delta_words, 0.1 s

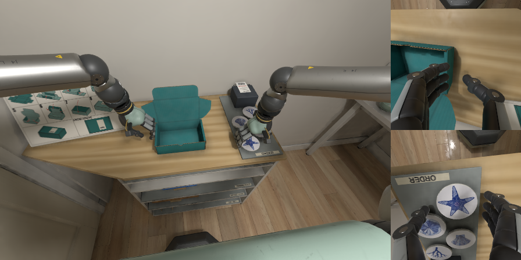R 253 565 414, -1 100 4, -99 -1 -12, 107, tips 0 -63 145, 23 62 147, 0 62 147, -23 62 147. L -207 506 404, 21 98 6, -97 21 -11, 26, tips 0 23 145, 23 -21 147, 0 -21 147, -23 -21 147. Base. Head -8 50. Camera 609, 0 77 64, 100 0 0

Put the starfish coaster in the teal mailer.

R left 1 down 17 tipaway 0 open 1t500500500i500500500m500500500r500500500 L right 0 open 1t500500500i500500500m500500501r500500500 E500500
